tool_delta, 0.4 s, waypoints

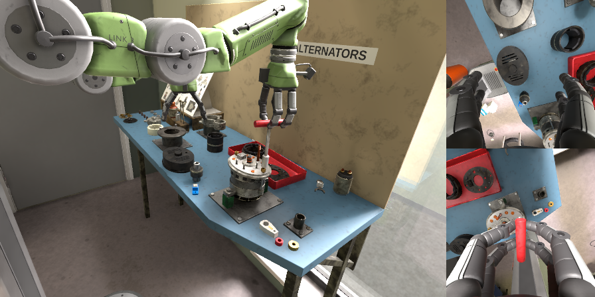R 142 218 624, 0 100 -2, 28 -2 -96, 10, tips 19 -13 145, 18 14 146, -18 14 145, -18 -13 145. L -133 306 908, 0 100 0, 96 0 26, 126, tips 18 73 147, 18 -74 147, -18 -74 147, -18 74 147. Base. Camera 500, 2 43 90, 100 -4 0

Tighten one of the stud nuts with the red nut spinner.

R501500509501500500490t500529483i500457470m500459473r500540473 L500500500t500500500i500500500m500500501r500500500 B500500500
